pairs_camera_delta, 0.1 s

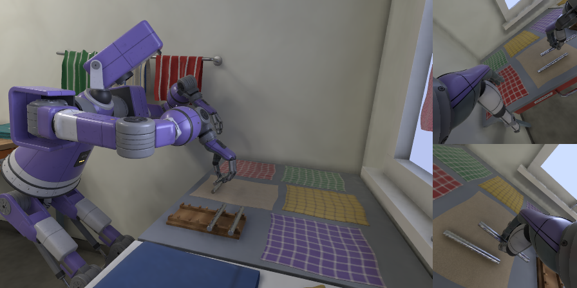R 24 117 975, -7 97 21, 96 12 -26, 7, tips 16 35 124, 20 58 125, 4 57 125, -13 56 121. L -46 -62 1236, -6 98 21, -96 -12 25, 96, tips 15 12 123, 21 -106 124, 4 -106 125, -13 -107 122. Base. Camera 1157, 6 -98 -21

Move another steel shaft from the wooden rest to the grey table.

R: position x=+10 y=-6 z=+28 rotation rx=+0.1 ry=+0.0 rz=-0.3 grip=-7 thumb thumb_x=-1 thumb_y=+21 thumb_z=-8 index index_x=+0 index_y=-15 index_z=-6 middle middle_x=+0 middle_y=-5 middle_z=-3 ring ring_x=+0 ring_y=-3 ring_z=-1 | L: position x=+0 y=+0 z=+0 rotation rx=-0.1 ry=+0.0 rz=+0.0 | base forward=+0 left=+0 turn_left=+0.0
